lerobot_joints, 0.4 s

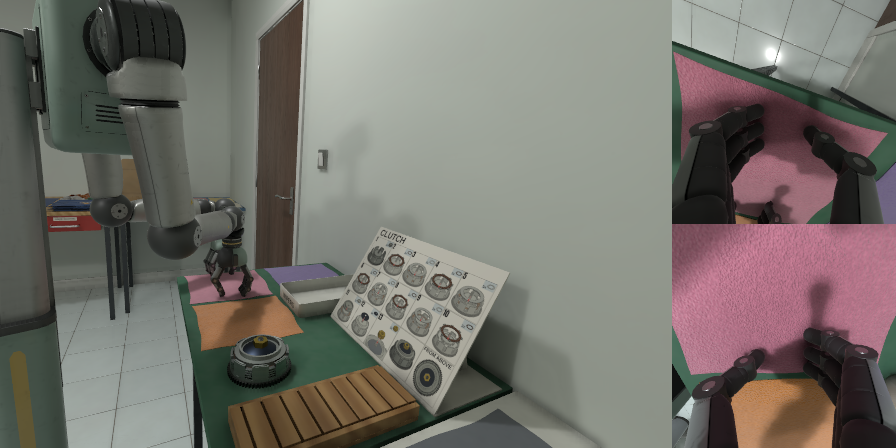R joints 7 -6 -47 81 4 -90 58, 383 80 18, 1 -1 -100, 97 -26 2, 45, tips 0 -32 145, 23 31 147, 0 31 147, -23 30 147. L joints -1 -2 13 93 -41 -93 -152, 433 254 18, -2 0 -100, 100 0 -2, 45, tips 0 32 145, 23 -31 147, 0 -31 146, -23 -30 147. Torso joints 905. Base. Camera -93 -880 458, 68 71 -19, 73 -68 7
{"right_j1.pos": 6.6, "right_j2.pos": -5.8, "right_j3.pos": -46.8, "right_j4.pos": 81.4, "right_j5.pos": 3.8, "right_j6.pos": -89.8, "right_j7.pos": 58.4, "right_grip.pos": 35, "right_thumb_x.pos": 0.0, "right_thumb_y.pos": -31.7, "right_thumb_z.pos": 144.9, "right_index_x.pos": 23.0, "right_index_y.pos": 30.7, "right_index_z.pos": 147.0, "right_middle_x.pos": 0.0, "right_middle_y.pos": 30.7, "right_middle_z.pos": 146.7, "right_ring_x.pos": -23.0, "right_ring_y.pos": 29.8, "right_ring_z.pos": 146.9, "left_j1.pos": -1.1, "left_j2.pos": -2.4, "left_j3.pos": 13.0, "left_j4.pos": 93.0, "left_j5.pos": -40.8, "left_j6.pos": -93.4, "left_j7.pos": -152.2, "left_grip.pos": 36, "left_thumb_x.pos": 0.0, "left_thumb_y.pos": 32.0, "left_thumb_z.pos": 144.7, "left_index_x.pos": 23.0, "left_index_y.pos": -31.0, "left_index_z.pos": 146.8, "left_middle_x.pos": 0.0, "left_middle_y.pos": -30.8, "left_middle_z.pos": 146.4, "left_ring_x.pos": -23.0, "left_ring_y.pos": -30.3, "left_ring_z.pos": 146.6, "t1.pos": 905.2, "forward.pos": 0.0, "left.pos": 0.0, "turn_left.pos": 0.0}

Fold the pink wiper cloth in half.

{"right_j1.pos": 6.6, "right_j2.pos": -6.0, "right_j3.pos": -46.6, "right_j4.pos": 80.8, "right_j5.pos": 3.7, "right_j6.pos": -89.4, "right_j7.pos": 58.3, "right_grip.pos": 27, "right_thumb_x.pos": 0.0, "right_thumb_y.pos": -26.9, "right_thumb_z.pos": 145.1, "right_index_x.pos": 23.0, "right_index_y.pos": 24.5, "right_index_z.pos": 147.0, "right_middle_x.pos": 0.0, "right_middle_y.pos": 25.6, "right_middle_z.pos": 146.7, "right_ring_x.pos": -23.0, "right_ring_y.pos": 25.9, "right_ring_z.pos": 146.9, "left_j1.pos": -1.1, "left_j2.pos": -2.3, "left_j3.pos": 13.2, "left_j4.pos": 92.6, "left_j5.pos": -40.8, "left_j6.pos": -93.0, "left_j7.pos": -152.3, "left_grip.pos": 20, "left_thumb_x.pos": 0.0, "left_thumb_y.pos": 27.0, "left_thumb_z.pos": 144.7, "left_index_x.pos": 23.0, "left_index_y.pos": -26.0, "left_index_z.pos": 146.7, "left_middle_x.pos": 0.0, "left_middle_y.pos": -25.8, "left_middle_z.pos": 146.4, "left_ring_x.pos": -23.0, "left_ring_y.pos": -25.3, "left_ring_z.pos": 146.6, "t1.pos": 904.7, "forward.pos": 0.0, "left.pos": 0.0, "turn_left.pos": 0.0}
